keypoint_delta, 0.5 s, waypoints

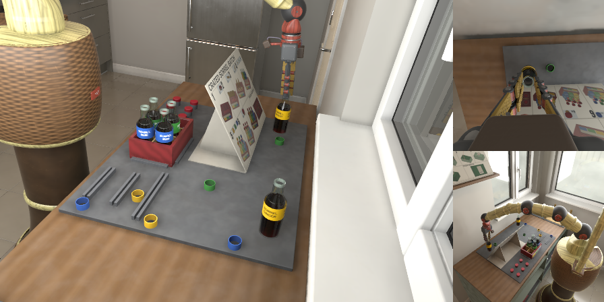R 261 471 1187, 10 99 -2, -23 0 -97, 25. Base. Camera 649, 5 53 85, 100 -9 0

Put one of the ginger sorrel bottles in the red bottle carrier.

R412345469495500476507500524 B500500500
